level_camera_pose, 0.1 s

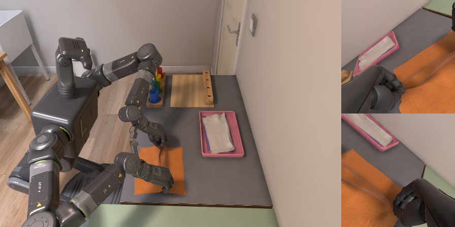R -66 853 528, 2 100 6, 100 -2 10, 0, tips 15 45 121, 20 59 125, 4 57 124, -13 54 122, -27 56 109. L -89 851 725, 1 100 -3, -100 1 -7, 0, tips 15 -52 120, 24 -53 124, 4 -52 123, -13 -51 122, -27 -52 109. Base. Camera 891, -2 67 74, 100 4 0
R483713382502600506600498510000t500500500i500500500m500500500r500500500l500500500 L478713431501600497400501493000t500500500i500500500m500500500r500500500l500500500 B500500500

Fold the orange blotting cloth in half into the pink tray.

Rt504522488i500484494m500494497 L478712431t503485491i496513494m501505498l500499500
